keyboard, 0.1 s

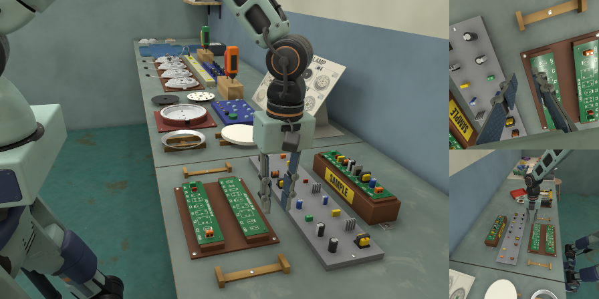R 103 387 553, -1 100 0, -97 -1 -25, 30. Base. Camera 467, 0 45 90, 100 0 0

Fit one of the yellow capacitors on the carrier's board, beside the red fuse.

> d26 w7
